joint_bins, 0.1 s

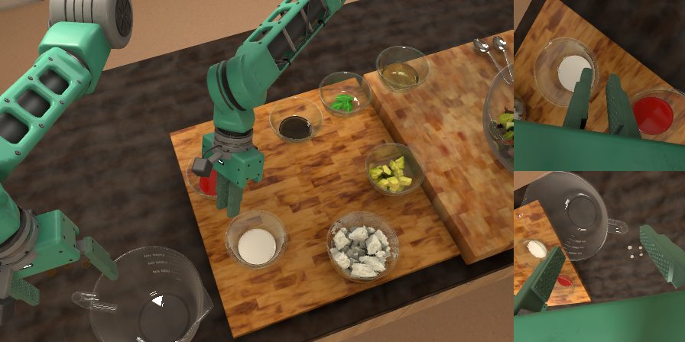R joints 26 -12 41 83 135 138 -72, 422 -409 231, 11 9 -99, -7 -99 -10, 104. L joints -55 -15 26 79 148 72 -31, 334 -164 95, 43 -29 -86, -87 -40 -30, 20. Torso joints 566. Camera 693 -210 862, -48 14 -87, 34 94 -3

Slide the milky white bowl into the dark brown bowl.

128 128 128 128 128 128 128 255 129 128 127 127 129 125 128 49 128
